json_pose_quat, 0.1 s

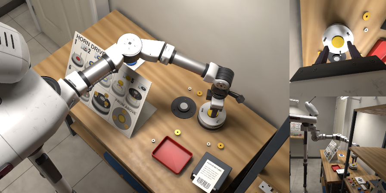R 774 -343 906, 1 0 -100, -85 -53 -1, 59. Base. Camera 62 -655 2195, 36 37 -85, 70 -72 -1
{"arm": {"position": [0.774, -0.343, 0.906], "rotation": [0.004, -0.875, 0.484, -0.004], "gripper": 0.059}, "base": [0.000, 0.000, 0.000]}

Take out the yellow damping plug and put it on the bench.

{"arm": {"position": [0.774, -0.343, 0.903], "rotation": [0.004, -0.875, 0.483, -0.005]}}
